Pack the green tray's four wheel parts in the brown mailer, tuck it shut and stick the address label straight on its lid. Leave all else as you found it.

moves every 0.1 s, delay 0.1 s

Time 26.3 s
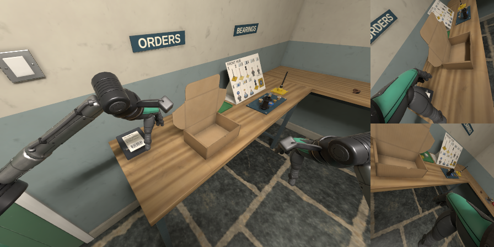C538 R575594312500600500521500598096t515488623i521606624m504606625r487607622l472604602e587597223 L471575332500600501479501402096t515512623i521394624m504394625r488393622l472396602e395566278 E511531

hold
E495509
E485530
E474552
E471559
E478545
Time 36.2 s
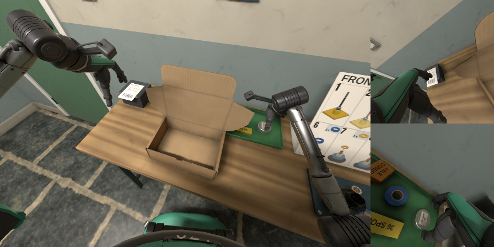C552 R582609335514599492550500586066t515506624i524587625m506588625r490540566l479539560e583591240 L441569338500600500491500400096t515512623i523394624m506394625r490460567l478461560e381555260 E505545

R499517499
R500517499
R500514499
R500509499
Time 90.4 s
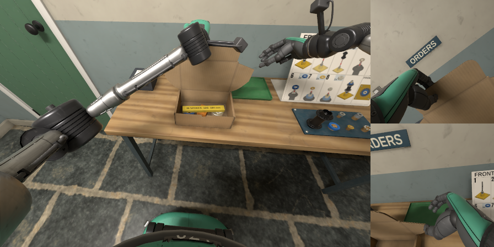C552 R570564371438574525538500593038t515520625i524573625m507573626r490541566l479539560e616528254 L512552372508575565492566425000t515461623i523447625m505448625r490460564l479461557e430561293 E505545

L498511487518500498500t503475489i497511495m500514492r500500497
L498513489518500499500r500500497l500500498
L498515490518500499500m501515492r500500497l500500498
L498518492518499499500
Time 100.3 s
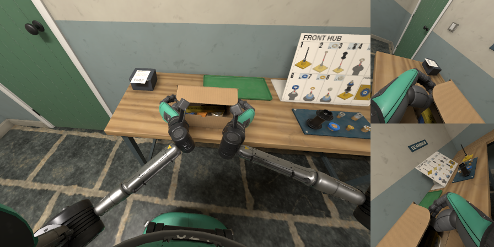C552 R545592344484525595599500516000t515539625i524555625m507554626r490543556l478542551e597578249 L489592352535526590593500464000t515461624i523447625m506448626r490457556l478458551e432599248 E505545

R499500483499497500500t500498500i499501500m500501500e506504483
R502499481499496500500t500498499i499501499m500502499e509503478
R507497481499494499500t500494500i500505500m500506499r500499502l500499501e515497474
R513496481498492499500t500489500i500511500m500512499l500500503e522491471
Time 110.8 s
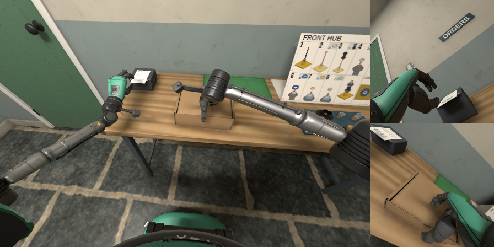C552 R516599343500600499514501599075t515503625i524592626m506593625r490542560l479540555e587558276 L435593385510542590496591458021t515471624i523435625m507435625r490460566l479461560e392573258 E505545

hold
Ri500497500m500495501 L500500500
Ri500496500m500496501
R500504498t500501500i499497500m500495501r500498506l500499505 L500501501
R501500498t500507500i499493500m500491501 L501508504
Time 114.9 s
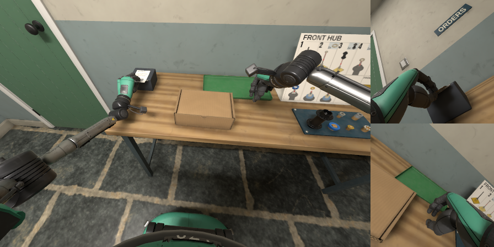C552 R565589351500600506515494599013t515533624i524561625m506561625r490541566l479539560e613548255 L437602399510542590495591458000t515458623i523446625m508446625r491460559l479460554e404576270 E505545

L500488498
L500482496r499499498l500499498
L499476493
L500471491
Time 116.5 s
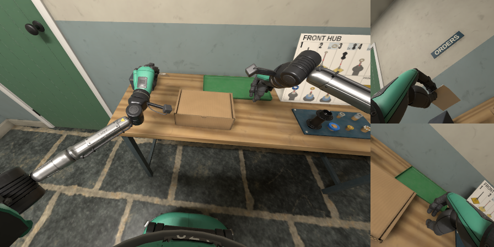C552 R565589351500600506515494599013t515533624i524561625m506561625r490541566l479539560e613548255 L472578374511542590495591458000t515457623i523447625m508447624r490457556l478458550e402580262 E505545

L543497480500501500500
L543497480e521511505
L541498481500501500500
L539500482t501485494i499508497m498510495
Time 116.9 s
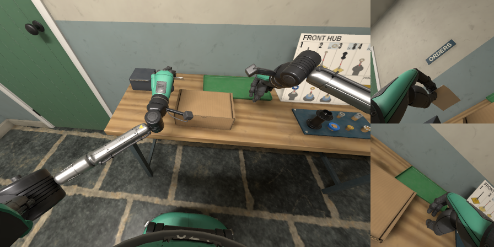C552 R565589351500600505515494599013t515533624i524561625m506561625r490541566l479539560e613548255 L489577366512542590494591458000t515457623i523447625m508447624r490457556l478458550e411585264 E505545

L537502483
L536503483500501500500
L535504483e523508502
L534504484e523506502
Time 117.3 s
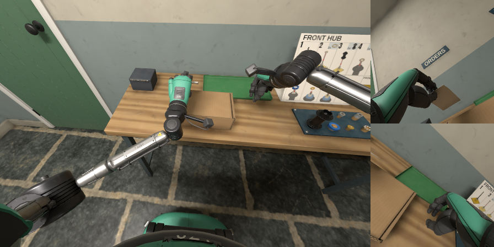C552 R565589351500600506515494599013t515533624i524561625m506561625r490541566l479539560e613548255 L504578359513542590494591458000t515457623i524447625m508447624r490457556l478458550e421590264 E505545

L533503485e524506502
L530503486
L525503488500501500500
L517502492
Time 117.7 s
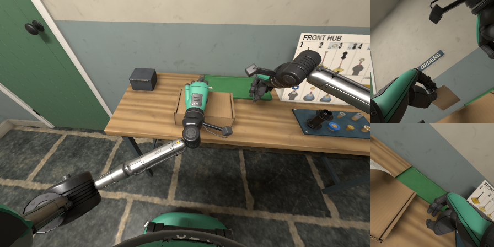C552 R565589351500600505515494599013t515533624i524561625m506561625r490541566l479539560e613548255 L516579353513542590494591458000t515457623i524447625m508447624r490457556l478458550e430592264 E505545

L508501496
hold
hold
hold
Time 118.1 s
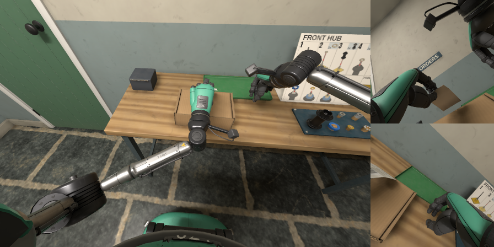C552 R565589351500600506515494599013t515533624i524561625m506561625r490541566l479539560e613548255 L518580352513542590494591458000t515457623i524447625m508447624r490457556l478458550e431592264 E505545

hold
R493500504 L499505500
R486499509 L499510499
R479499514501499499500 L498515498500499500500
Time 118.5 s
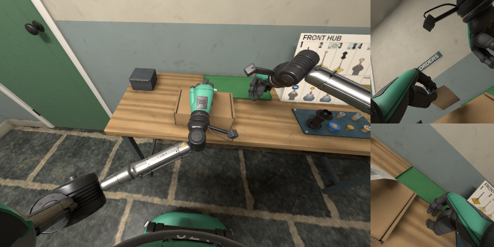C552 R563589353500600505515495599013t515533624i524561625m506561625r490541566l479539560e611548257 L518582352513542590494591458000t515457623i524447625m508447624r490457556l478458550e431592263 E505545

R476498516502500499500 L498515497
R473498517502500500500 L498515496
R472498518502500500500 L499514495
R471498518 L499514494
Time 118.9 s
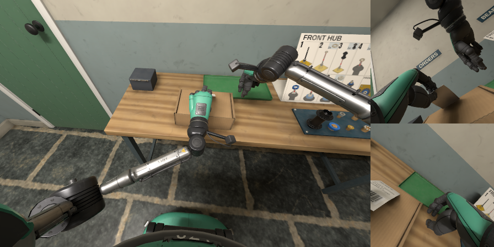C552 R553589360501600508514492599013t515533624i524561625m506561625r490541566l479539560e604551266 L517588351513542590494591458000t515457623i524447625m508447624r490457556l478458550e431593261 E505545

R471499518502500499500e478500521 L499513494t502485494i498507497m498511494
R472499516 L499511495
R472500514502500500500 L499508496
R472502511 L500505497
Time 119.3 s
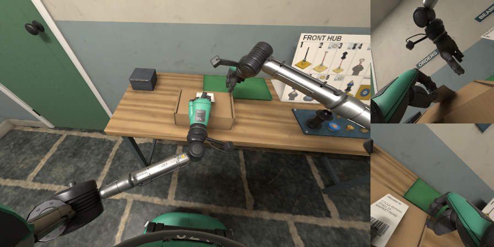C552 R541588367502600510514490599013t515533624i524561625m506561625r490541566l479539560e595551274 L517593349513542590494591458000t516458623i523447625m508448624r490457556l478458550e430594259 E505545

R472504508
R473505505
R474505504
R475505503
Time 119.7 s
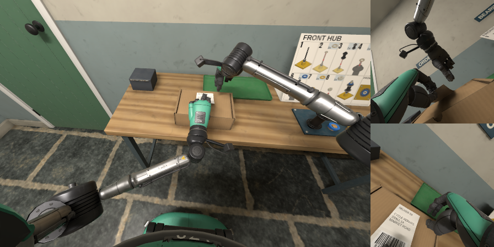C552 R530590370501599510514490598013t515533624i524561625m506561625r490541566l479539560e586553279 L517593348513542590494591458000t516458623i523447625m508448624r490457556l478458550e430594259 E505545

R476505503
R479505502
R484504501
R491502501e495498503
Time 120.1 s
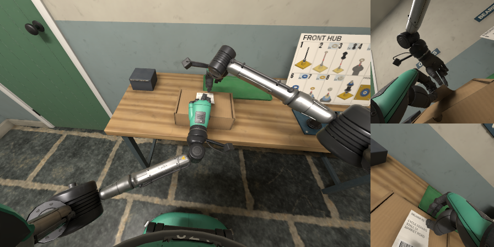C552 R522592371502599510514490598013t515533624i524561625m506561625r490541566l479539560e580554282 L517593348513542590494591458000t516458623i523447625m508448624r490457556l478458550e430594259 E505545

hold
hold
hold
hold
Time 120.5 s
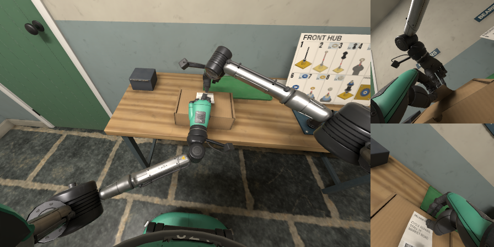C552 R521592371501599510514490598013t515533624i524561625m506561625r490541566l479539560e579553282 L517593348513542590494591458000t516458623i523447625m508448624r490457556l478458550e430594259 E505545

hold
R500499500
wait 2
R500502500 Lt500492497i499504499m498506497
R500505500 L500501500t500499500i500501500m500501500
R500508500 L500502500t500501500i500499500m500499500
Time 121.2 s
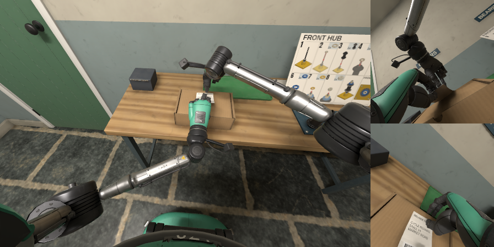C552 R521593371501599510514490598013t515533624i524561625m506561625r490541566l479539560e579554282 L517593348513542590494591458000t516458624i524446625m508447625r490457556l478458550e430594259 E505545

R500509499 L500502500t500502500i500498500m501498500
R500510499 Lt500502500i500497500m500498500
R500510499 L500501499t500503500i500497500m500497500
R500508500 L500501499t500507500i500496500m499494500r500500503l500501503
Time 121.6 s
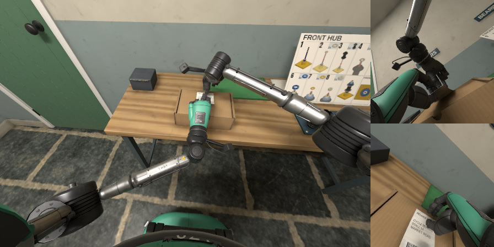C552 R521597371501599510514490598013t515533624i524561625m506561625r490541566l479539560e579555281 L517594348513542590494591458002t516461624i524443625m509445625r490457556l478458550e430594259 E505545

R500506500 L500501499t500508500i500496500m499495500r500501504
L499500498t499507500m498497500r500502507l501502506
L499500496t499505500l500501503
L500499495t499503500r500500503
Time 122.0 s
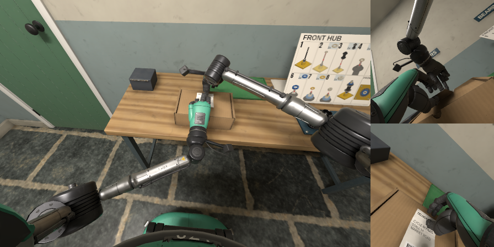C552 R521598371501599510514489598013t514533624i524561625m506561625r490541566l479539560e579556281 L516594348513542590494591458015t515470624i524440625m507440625r490459563l478460556e430594259 E505545

R501503500t501500500 L500499495t499501500r500500502l500500502
L500499496t500499501m500499501r500500502
L500499496t500497500
L500499496r500500502l501500502
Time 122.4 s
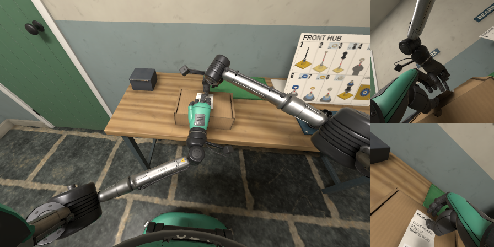C552 R521598371501599510514490598013t515532624i524561625m506561625r490541566l479539560e579556281 L516594347513542590494591458017t515471625i524440625m507439625r490459565l478460558e430595258 E505545

L500499496t500497500
Lt500496500
Rt501501501 L500498497
L500498497t500497499
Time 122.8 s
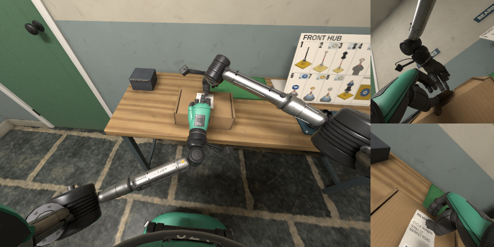C552 R521598371501599510514490598013t515532624i524561625m506561625r490541566l479539560e579556281 L516594346513542590494591458014t515468625i524440625m507439626r490459566l479460559e430595258 E505545

L500499497
hold
Rt501500500
Lt500501500
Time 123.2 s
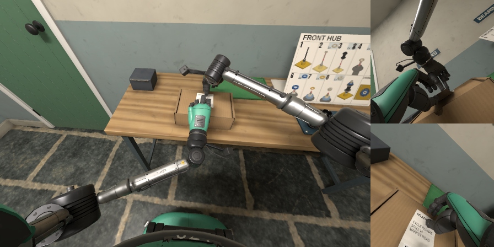C552 R521598371501599510514490598012t515533625i524561625m506561625r490541566l479539560e579556282 L516594345513542590494591458012t515466624i524440625m507439626r490459566l479460559e429595258 E505545

hold
Rt501500499
hold
L500500501
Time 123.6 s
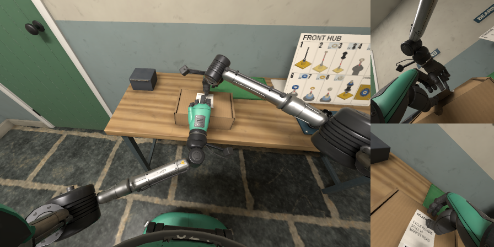C552 R521598371501599510514490598013t515533624i524561625m506561625r490541566l479539560e579556281 L516594345513542590494591458013t515467624i524440625m507439626r490459566l479460559e429595258 E505545

Rt501500500 L500500502
hold
hold
hold
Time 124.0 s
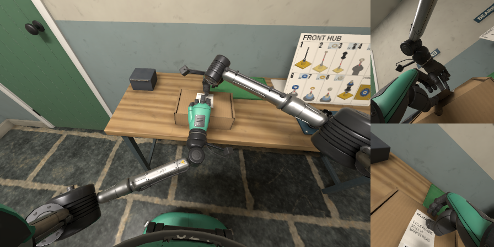C552 R521598371501599510514490598013t515533624i524561625m506561625r490541566l479539560e579556281 L516594345513542590494591458013t515467624i524440625m507439626r490459566l479460559e429595258 E505545

L500500496
L498500492499500500500e495499498
L494500491497500500500
Rt500500501 L489498494495500501500
L481499501490501502500
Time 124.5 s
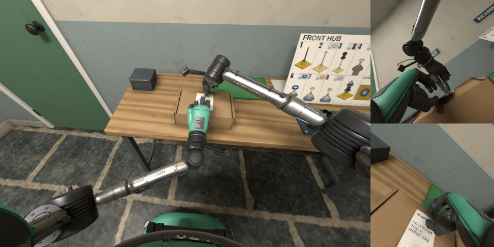C552 R521598371501599510514490598013t515533624i524561625m506561625r490541566l479539560e579556281 L515594343513544589494590456013t515467624i524440625m507439626r490459566l479460559e426595256 E505545

L473498508486501502500
R500502500 L469498513485501502500
L468499514488501501500
R500501501 L472502514492500501500
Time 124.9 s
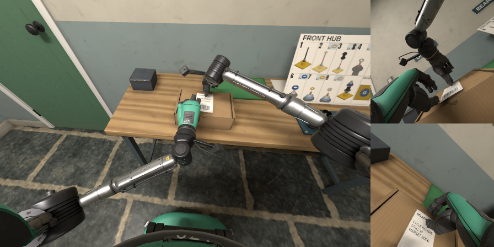C552 R521598371501599510514490598013t515533625i524561625m506561625r490541566l479539560e579556281 L504594346512560579491580441013t515467624i524440625m507439626r490459566l479460559e417592256 E505545

R500500501 L477505511e482491503
R500499501 L485506507e488494502
L492506504
R501499500t501500499 L498504501
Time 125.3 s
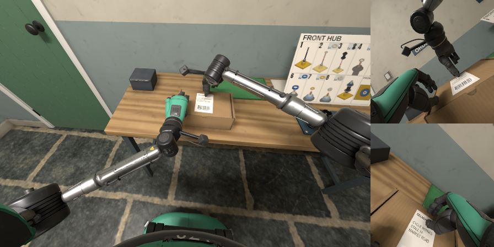C552 R521598371501599510514490598013t515533625i524561625m506561625r490541566l479539560e578556281 L496596349512564576490577437013t515467624i524440625m507439626r490459566l479460559e412590256 E505545

Rt500500499 L500502500
hold
L500500500
hold
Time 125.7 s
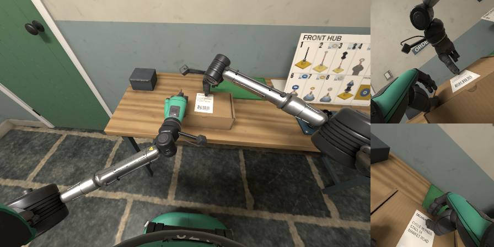C552 R521598371501599510514490598013t515533624i524561625m506561625r490541566l479539560e579556281 L495597350512564576490577437013t515467624i524440625m507439626r490459566l479460559e412590256 E505545

hold
hold
L500499499
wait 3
R499500499
R499501497 L500502500
R499502495 L500503500
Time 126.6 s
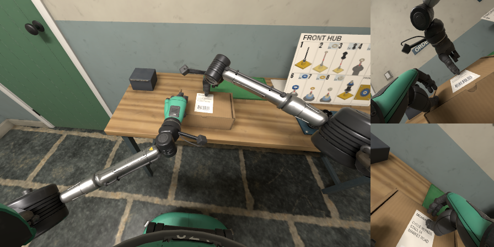C552 R521598371501599510514489598013t515533624i524561625m506561625r490541566l479539560e579556281 L495597349512564576490577437013t515467624i524440625m507439626r490459566l479460559e412590256 E505545

R499503492 L500503499
R498504486 L500503500
R496505478 L500502500
R495505472t500498501 Lt500503501
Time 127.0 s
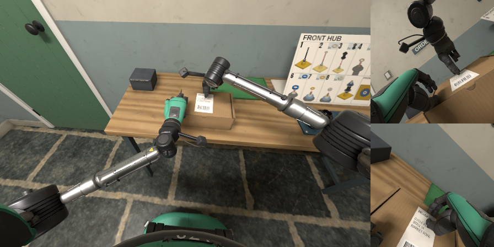C552 R520599367501599511514489598010t515536623i524561625m506561625r490541566l479539560e581557280 L495598349512564576490577437010t515465623i524440625m507439626r490459566l479460559e412590256 E505545

R494505469t500496502 L500502500t500504501
R493504469t499494502 Lt500505501
R491504471t499492503 Lt500506502
R487504479t499491503
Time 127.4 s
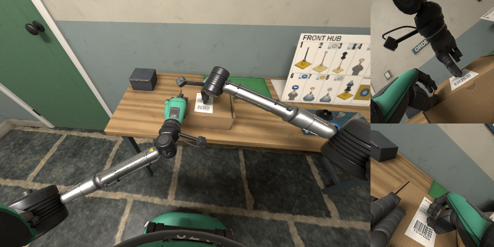C552 R518599355501599511514489598008t515538623i524561625m506561625r490541566l479539560e585560276 L495598349512564576491577437009t515464623i524440625m507439626r490459566l479460559e412590255 E505545

R483504491t499490502 L500502501t500508502
R485504505t500489502
R490504518t502490502 L500503501t500509502
R497504527t505493502 Lt500510502
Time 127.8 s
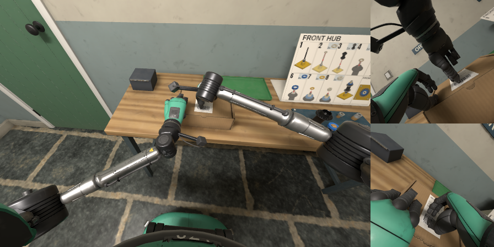C552 R513599353501599511515489598016t510530625i524561625m506561625r490541566l479539560e580560279 L495598350512564576491577437009t515464624i524440625m507439626r490459566l479460559e412590256 E505545

R502504533t507499501 L501503501499501500500
R506505534t507504500 Lt499511502
R507504534t506509499 Lt499512502
R511504529t504511498 Lt499513502
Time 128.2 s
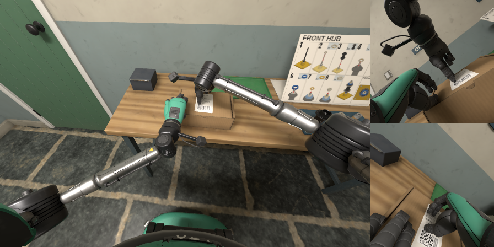C552 R513598365501600510514490599025t515521626i524561625m506561625r490541566l479539560e575558282 L495598350512564576490577437009t515464624i524440625m507439626r490459566l479460559e412590256 E505545

R517504522t502513498
R524503512t500511498 Lt500514503
R529503502t498508498
R525502492t496504498 Lt500515503
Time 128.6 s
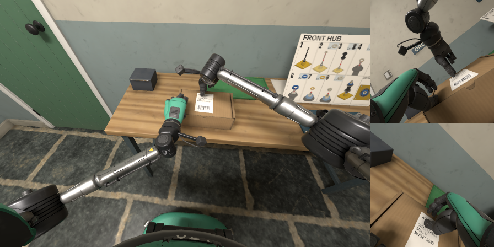C552 R520598372501600510514490598011t519535624i524561625m506561625r490541566l479539560e578558281 L496598349512564576490577437010t515465624i524440625m507439626r490459566l479460559e412590256 E505545

R517502483t496501499 L500503500
R507502476t497499500 Lt500515503
R500502472t498497501 L500503500t500516503
R495502469t498496501 L500503500
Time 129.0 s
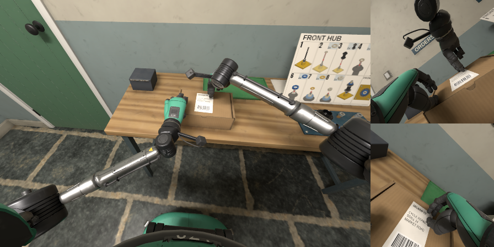C552 R526599364501599511514489598008t515538623i524561625m506561625r490541566l479539560e586560276 L495598349512564576490577437011t515465624i524440625m507439626r490459566l479460559e411590256 E505545

R494503468t499495502
R495503470t499495502 L500503500t500516502
R495503473t499494502
R497504481t500494502 Lt499516502
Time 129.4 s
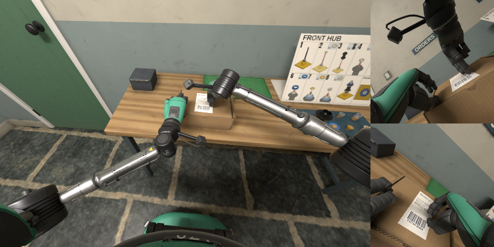C552 R524599352501599511515489598009t514537623i524561625m506561625r490541566l479539560e590562272 L495598350512564576490577437012t515467624i524440625m507439626r490459566l479460559e411590256 E505545

Rt500493502
Rt500492502
Rt500491502
Rt500490502
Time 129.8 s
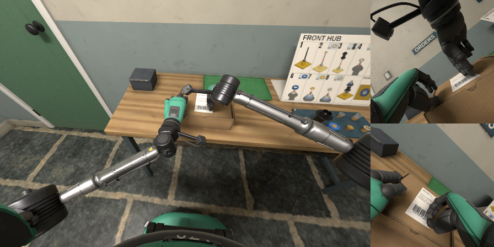C552 R523599348501599511515489598009t515537624i524561625m506561625r490541566l479539560e591563271 L495598350512564576490577437013t515467624i524440625m507439626r490459566l479460559e411590256 E505545

R500501499t500484501i500505500m500505500 L501501500t499522501i500494500m500494499
R499498499t500477501i500511500m500510500 L501498500t499529500i500488500m500489500
R502492499t501475499i500513500m500512500 L499493498t500532499i500488500m500488500
R507483497t501485499 L496489496t500530498i500492500
